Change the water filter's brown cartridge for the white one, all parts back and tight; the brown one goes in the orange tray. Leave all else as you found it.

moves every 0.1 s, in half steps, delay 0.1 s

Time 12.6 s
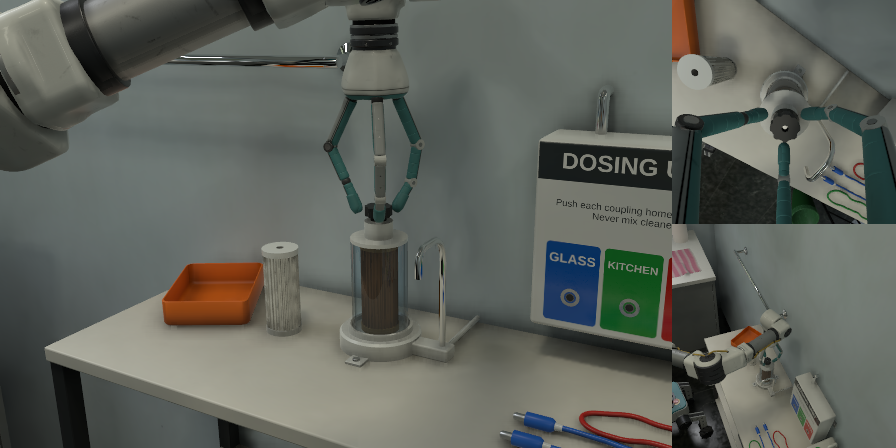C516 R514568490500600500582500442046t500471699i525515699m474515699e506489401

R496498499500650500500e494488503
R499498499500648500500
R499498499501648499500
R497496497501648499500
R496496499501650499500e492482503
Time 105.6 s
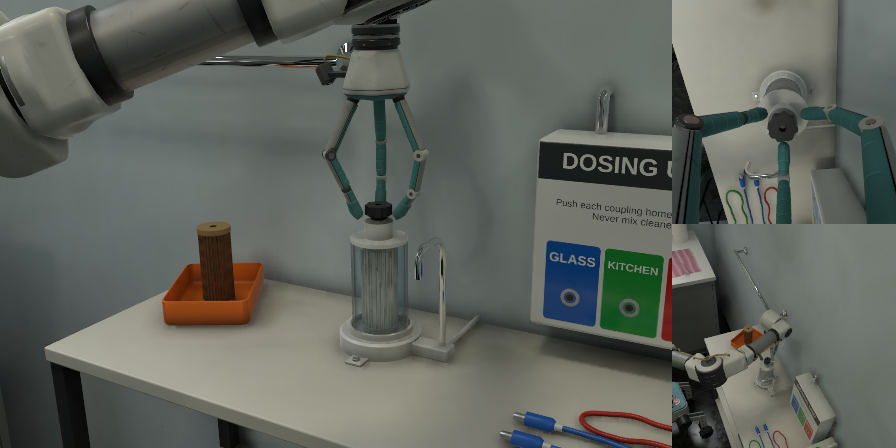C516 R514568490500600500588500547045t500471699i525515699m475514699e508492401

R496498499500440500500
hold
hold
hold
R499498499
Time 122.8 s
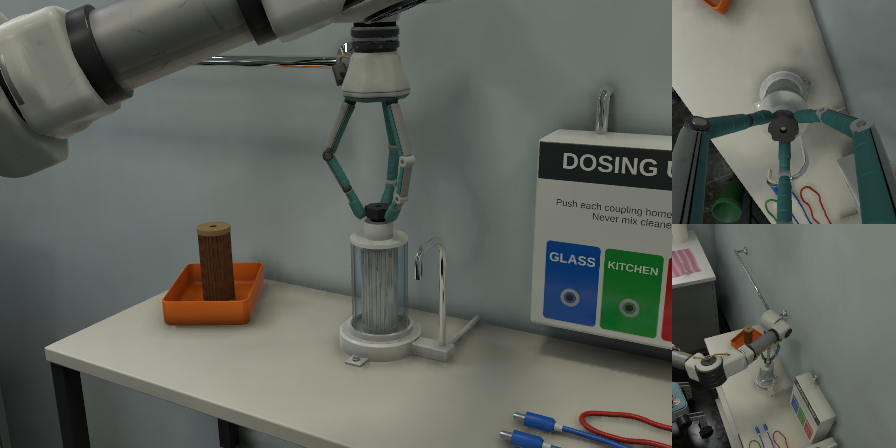C516 R514569490500600500600500497030t500479699i518509700m480512700e507492401

R499498499500634500500t500536485i459478478m543472477
R499496499501634499500t500535486i458479478
R499496499501636499500m541471477e497492500
R497496497501636499500
R496496499500636500500
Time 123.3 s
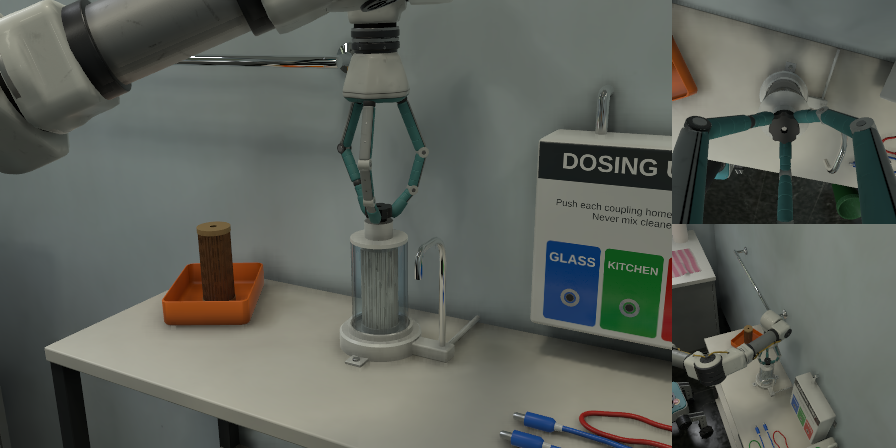C516 R514569490500600500559500419028t500480698i518509699m482512699e507490401

R496496499500636500500
R496496499500636500500i458479478m541470477
R496496499501636499500t500538483i452476473m546467472e496490501
R496496499501636499500t500543480i447473468m550464467
R494496500501632499500t500547477i443471463m555462462
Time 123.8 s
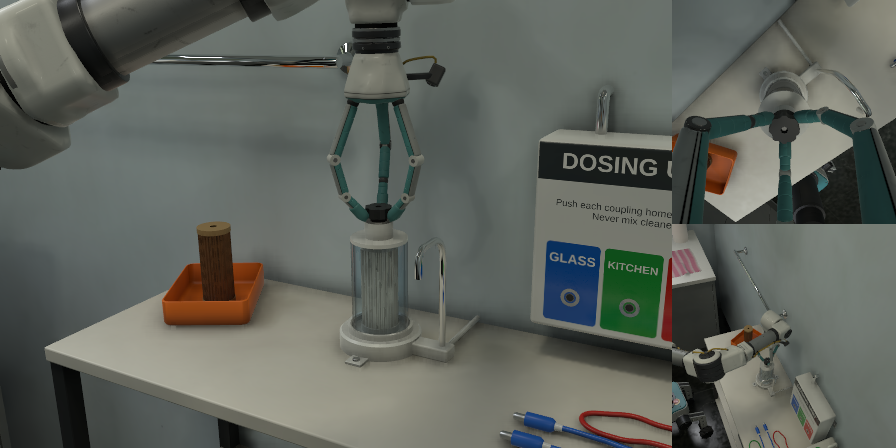C516 R515569490500600500470500405028t500481698i517509699m482512699e505486402

R494496500500614500500t500546478
R494496500500592500500
R494496500500574500500
R494496500501566499500
R493496502501562499500e500500500
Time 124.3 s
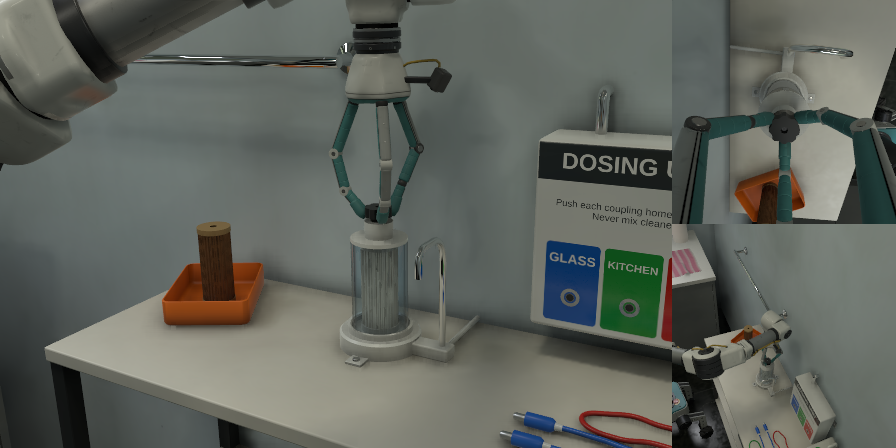C516 R515569490500600499415500447027t500481698i517510699m482512699e504483402

R493496502501562499500
R494496503501560499500
R494496503501560499500
R494496503501560499500m554461463
R496496501500562500500
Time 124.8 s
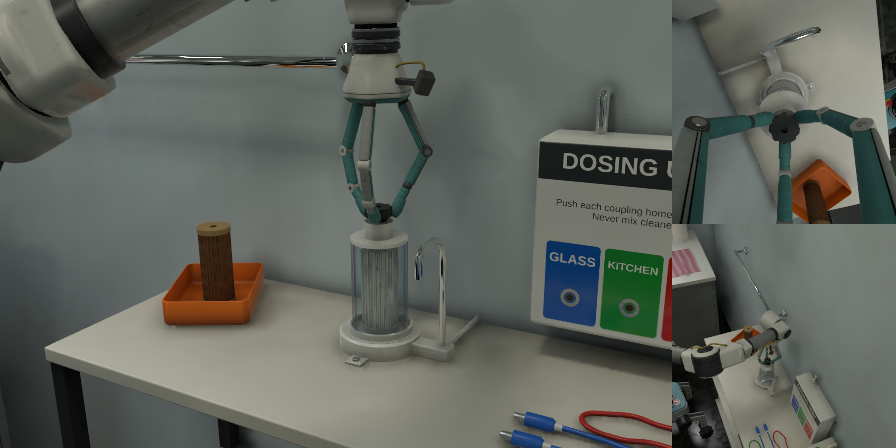C516 R514569490500600500401500486027t500481698i517509699m482512699e503481402

R494496503500562500500
R496496504501562499500
R496496504501560499500
R497496503501560499500e500500500
R497496503501560499500i442472463
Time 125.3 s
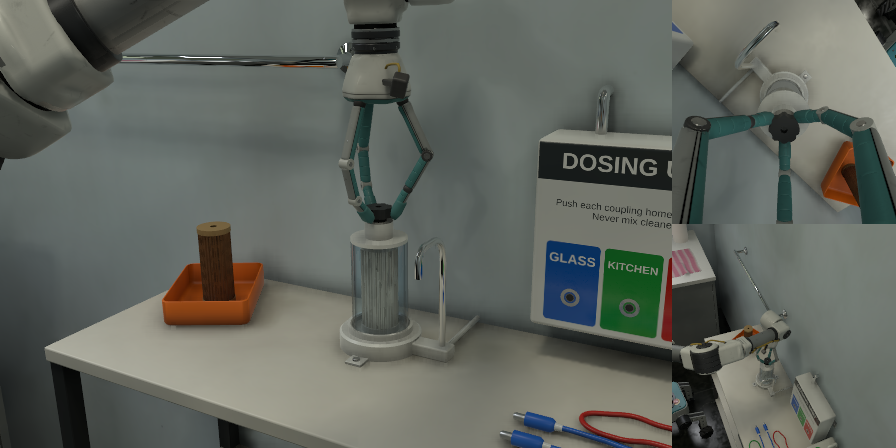C516 R514569490500600499404500528027t500480698i518509699m482512699e501479403

R497496503501562499500
R496496501501562499500i441473462m553460462
R496496501500560500500
R496496501500550500500i440475462m551458463
R496494501500538500500
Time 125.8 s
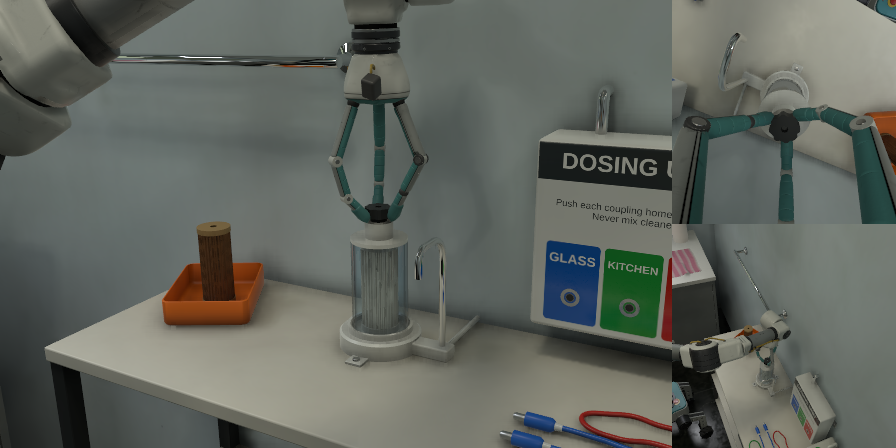C516 R514569490500600500423500564027t500480698i519507699m485513699e500477403

R496494501501528499500i439478462m549457463
R496496501501524499500
R497494503501522499500i439480464m549454463
R497494503500524500500
R497494503500534500500t500546479i439483464m547452463
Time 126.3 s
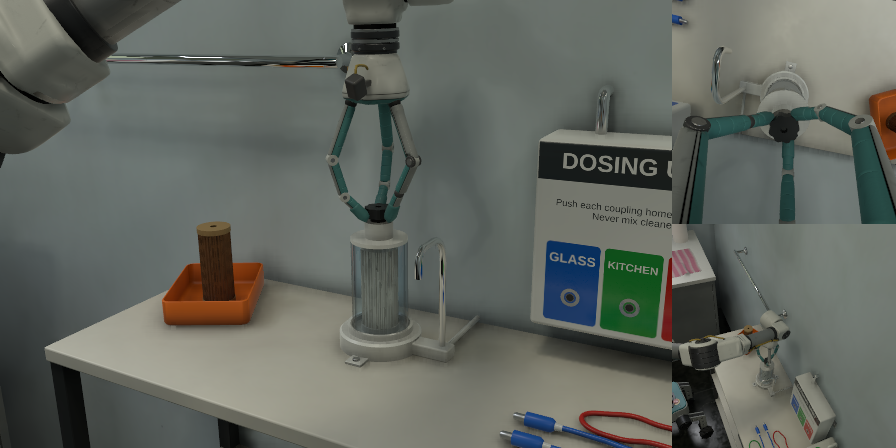C516 R514569490500600500436500577027t500480698i519504698m485515699e499475404

R497494503501544499500i439484464m546451462
R497494503501542499500i438486464m545449462
R497494503501536499500i438488465m544447462
R499494504500528500500t501546479i438491466m543445462
R499494504501524501500t501546478i438492466m541443461
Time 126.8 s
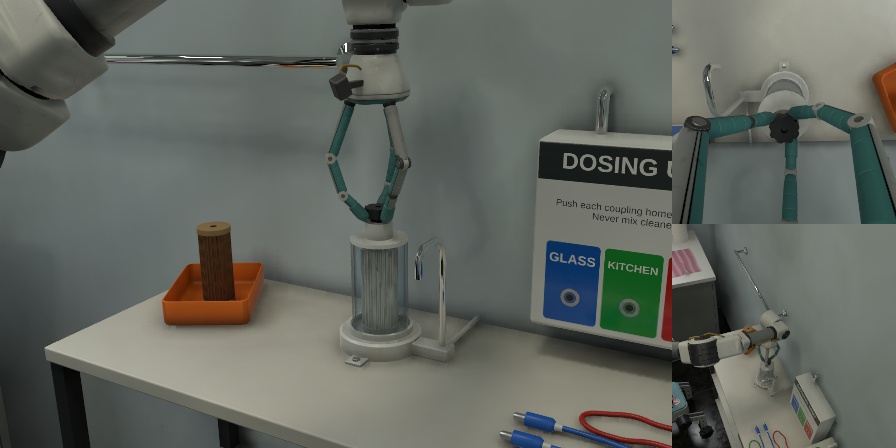C516 R514569489501600500457501590027t500481698i519501698m489518698e498473404

R497494503501522501500t501546478i437494466
R497494503501522499500t501545479i436496466m539442462e504506499
R496494504501522499500
R494494503501522499500t501545480i434497466m538440462
R494494503500522500500t501545479m537440461
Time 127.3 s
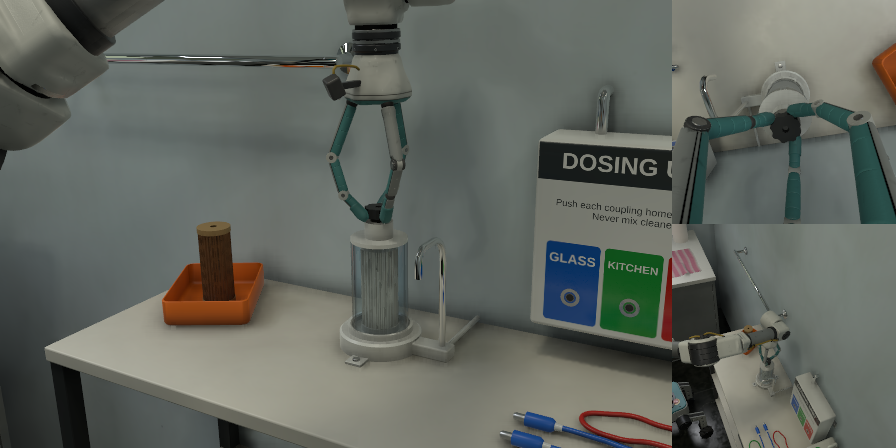C516 R515570489500600499469501595028t500481698i521499698m493520697e498473405

R494494503501520501500t502545479i433498465
R493494504501520501500t502545479
R492492503503522500500t502545479m533439462
R492492503501534499500t502544479m532439463
R490492504501542499500t502544480i431500465m530439464
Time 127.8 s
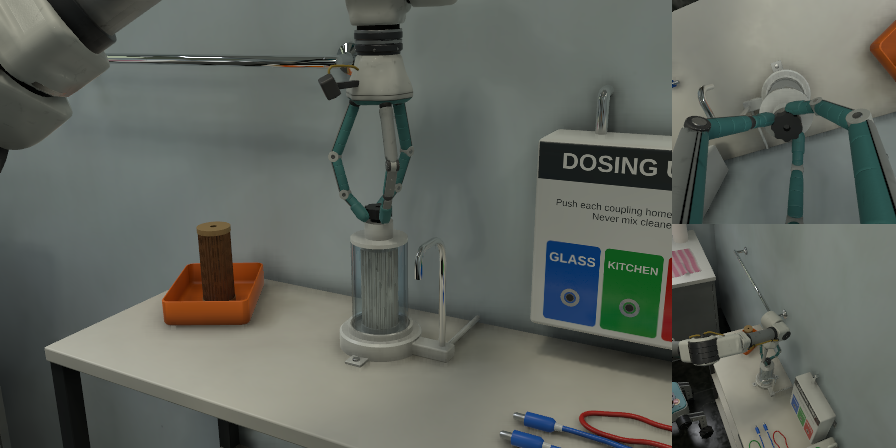C516 R515570489500600499485501599029t500482697i523495697m501522696e497472405

R489492506501536501500t502543480m526438466
R485490507t500542480i457499479m528454473
hold
hold
hold
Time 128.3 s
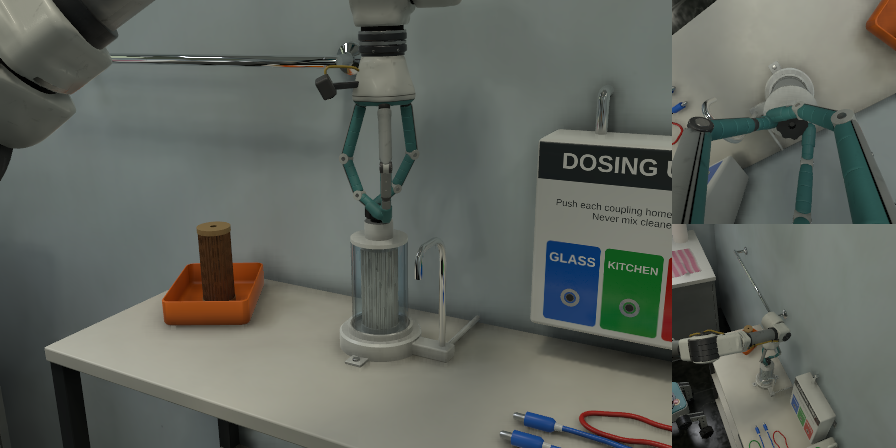C516 R517570488501600498505502600029t500487696i507480689m516525691e496470406

hold
R471484516506496503500t500535484i465496482m521462478
R462480522507496501500t500516494i483506495m504472492
R461478521509496503500t500493502i510521507m478488505
R461480521507488501500t500485503i522529510m465497508
R468482516506452503500t500487503i521529510m462500507
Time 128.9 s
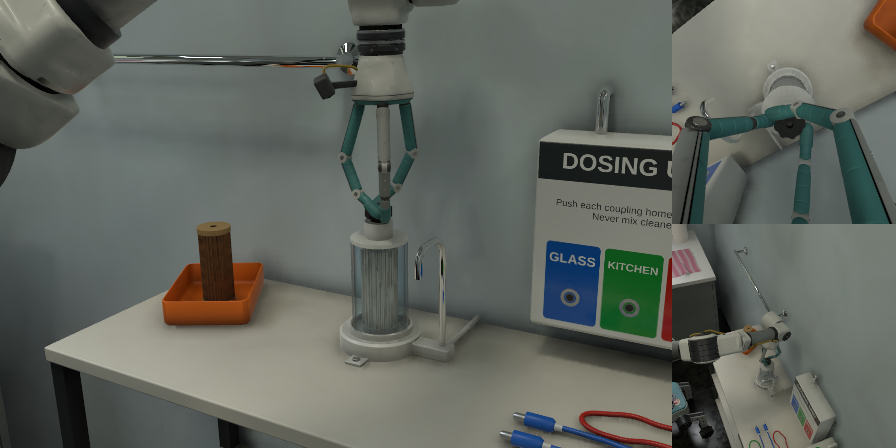C516 R516570489501600499505501600031t500482697i508478689m510523693e495469406

R489492509503408500500t500491501i524531510m471502504
R501502499500374500500t500497501i504515502m487495501e534550482
R506500494501358499500t500501500i497508500m499493500
R504500496501352499500t500504500m504495500
R503498500501358499500t500505499i497499500
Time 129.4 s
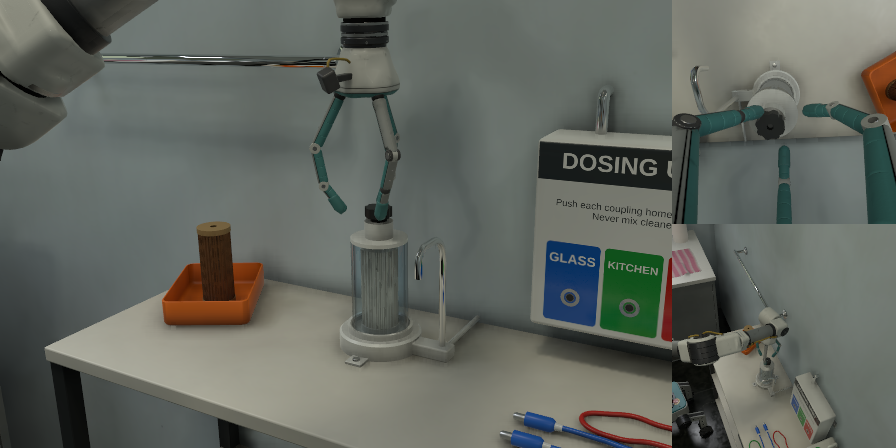C516 R511567492500600501458499591055t500466700i530515700m470518700e498473404

R499498501500394497500t500505499i499499500m502500500
Rt500505499
Rt500505499
Rt500505499
Rt500506499
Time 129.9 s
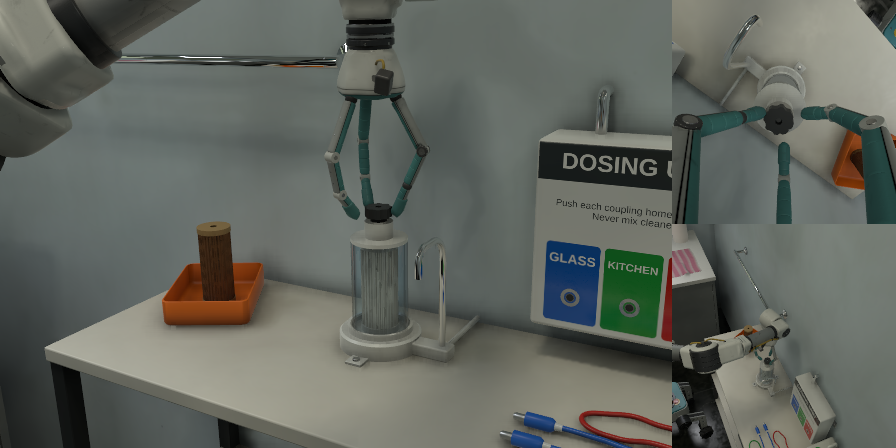C516 R512568491500600501407499537048t500468700i526515700m474515700e501477403

hold
Rt500503499i498498500m503498500
Rt500501500i496497500m505497500
hold
R494498500t500501500i496498500m505497500
Ri496498500m505497500
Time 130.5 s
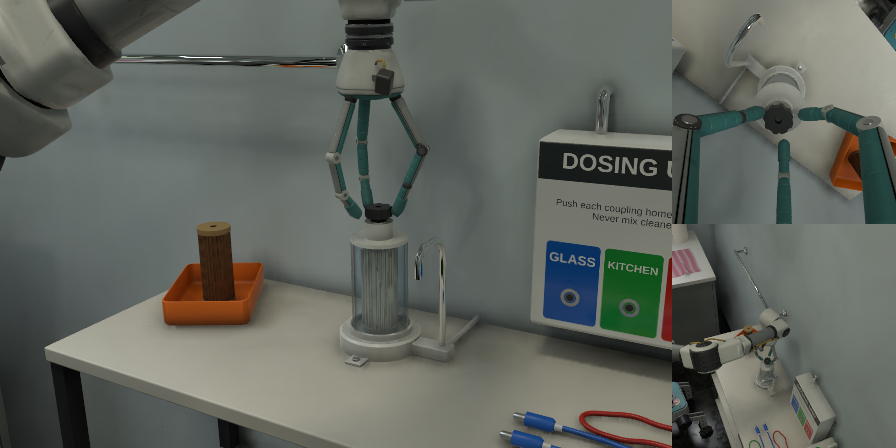C516 R512568492500600501407499536043t500467700i522513699m478513700e501477403

Ri496498500m505497500
R496498499500502500500i496498500m505497500
R496498499501518501500i496498500m505497500e506510497
R496496499501538501500i496498500m505497500
R496496499501554501500t500502499i496498500m505497500
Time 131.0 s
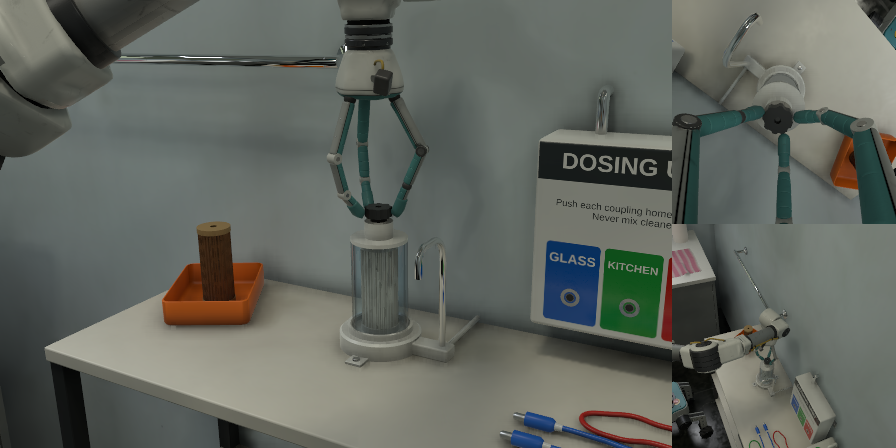C516 R512568492500600501407499537034t500467700i517510699m485509700e501477403

R496496499499560501500i496498500m505497500
R496496499499562501500i496497500m501499500
R496498499499564501500t500501500i496497500
R496498499500564500500i498499499m503497498e497496503
R497498497500564500500t500520495i478488490m525483488
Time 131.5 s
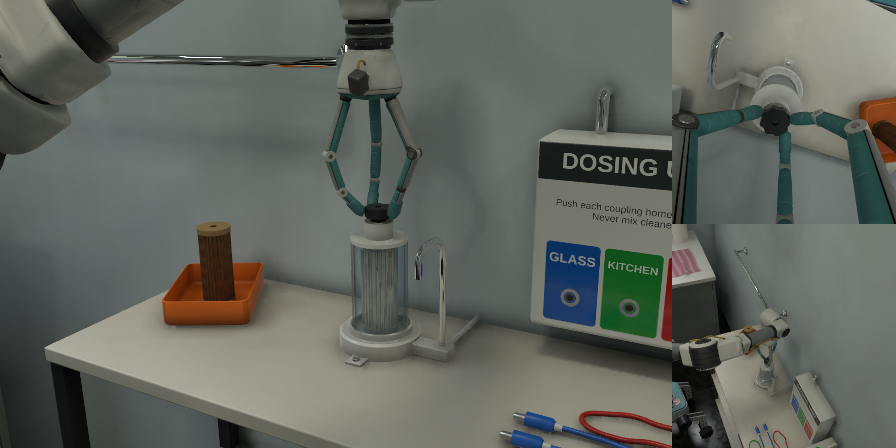C516 R512568492499600501426499567029t500465700i513507700m489508700e499475404

R499498499500562500500t500535489i463480479m541473476
R497496497500562500500t500533490i468482483m536474479
R497496497500564500500t500537488i464478479m529470479
R497494497500562500500t500540486i459476474m535470473
R503496500500550500500t500541484i455476470m538468469
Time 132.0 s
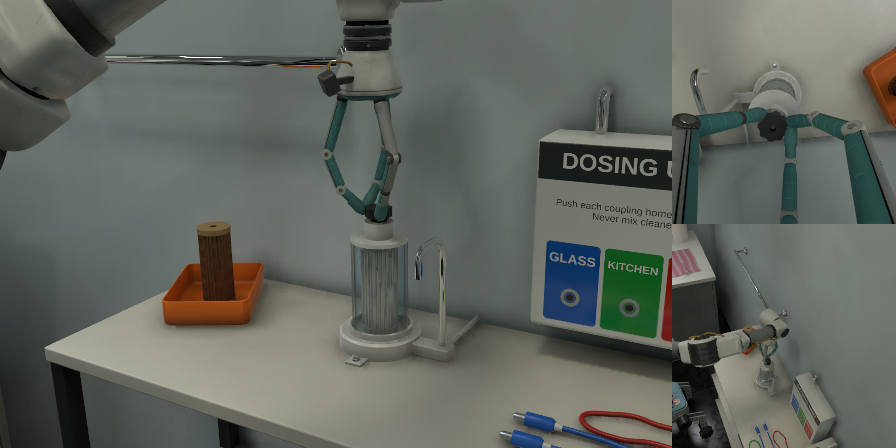C516 R511568492499600501461499592018t500470698i508504698m502508697e498473404

R503496500501538501500t500544481i450475464m540467465
R509492511504528499500t500533485i456492472m525480478
R505494513503522500500t500538484i451490470m524476478
R503492511501520499500i451490470
R503492511501518499500t500490505i500518508m474504513
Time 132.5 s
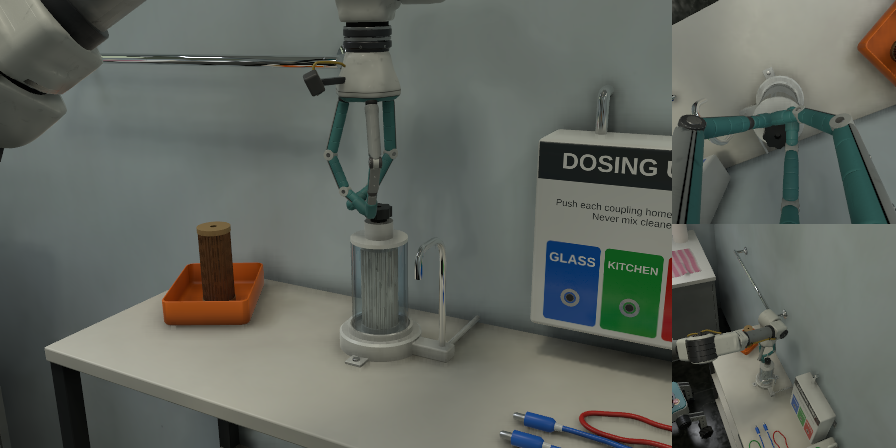C516 R511569490499600501493499600026t500482694i504484692m524497686e496470405

R503492511501512499500i499518508
Ri502520507
Rt500517495i478505493m505490495
Rt500538486i460494477m525479479
Rt500547478i448486463m537472465
